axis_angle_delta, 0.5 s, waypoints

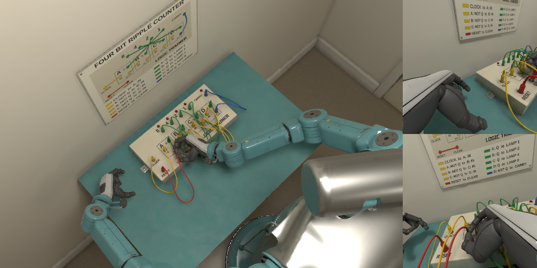R 541 103 81, 29 76 -58, 94 -34 2, 0, tips 18 38 106, 19 54 108, 6 44 64. L 589 292 61, -15 -56 -82, -97 26 0, 49, tips 15 -3 124, 15 -91 125, 6 -44 74. Base. Camera 151 345 1387, 27 -26 -93, -69 -73 0

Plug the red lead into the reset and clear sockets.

right position: -0.1 -0.4 -0.9; rotation: -0.91 0.42 0.00 4.7; thumb: 0.0 0.7 -0.3; index: 0.1 -0.6 -0.4; middle: 0.0 0.0 0.0
left position: 0.1 0.1 0.0; gripper: 4.9; thumb: 0.0 0.0 0.0; index: 0.0 0.0 0.0; middle: 0.0 0.0 0.0
base: 0.0 0.0 0.0
